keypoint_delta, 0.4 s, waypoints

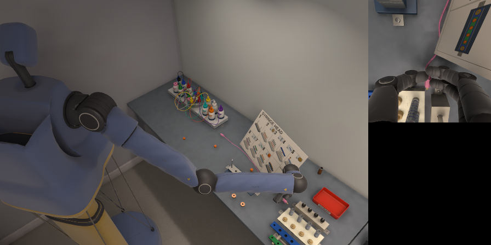R 415 1375 729, 1 100 1, 82 -1 57, 0, tips 0 -14 161, 15 1 159, -15 11 161. Base. Camera 1402, -7 70 71, 99 10 0

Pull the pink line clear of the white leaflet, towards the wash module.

R497499498496499497503499502t500525481i500486490m500478487 B500500500
